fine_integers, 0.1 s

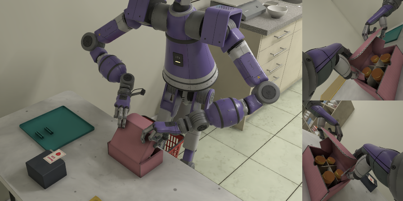R 376 -83 138, 53 20 -82, 72 40 57, 42, tips 15 19 124, 24 76 126, 6 75 125, -10 40 66. L 411 82 138, 41 -40 -82, -49 67 -56, 43, tips 15 -18 124, 24 -76 126, 6 -75 125, -10 -40 66. Base. Camera 1358 671 1054, -72 -44 -54, -54 84 2
37631,-8340,13826,13883,23057,6637,4207,1501,1863,12423,2366,7617,12592,634,7523,12505,-1000,4032,6619,41138,8237,13786,-8938,26170,-7720,4252,1473,-1818,12431,2352,-7594,12563,605,-7545,12531,-1007,-4043,6611,0,0,0

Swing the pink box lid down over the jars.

37033,-8105,12802,13223,22376,6842,4133,1687,1925,12427,2363,7555,12594,650,7507,12569,-1002,4031,6629,40528,8471,12659,-8510,25441,-8208,4177,1656,-1879,12434,2354,-7493,12463,608,-7560,12536,-1005,-4069,6580,-7,16,0
